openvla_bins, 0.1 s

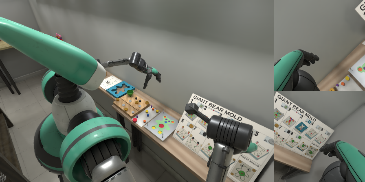R 263 191 466, 3 80 60, 83 -35 43, 96, tips 15 -12 123, 21 106 124, 4 106 125, -13 107 122, -28 104 102. L 95 -45 946, 5 76 64, -84 38 -39, 96, tips 15 12 123, 21 -106 124, 4 -106 125, -13 -107 122, -28 -104 102. Base. Camera 810, -3 -80 -60

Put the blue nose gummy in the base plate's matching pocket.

128 128 128 128 128 128 255 128 128 128 128 128 128 128 128 128 128 128 128 128 128 128 124 144 138 129 129 130 255 128 128 128 128 128 128 128 128 128 128 128 128 128 128 128 128 128 128
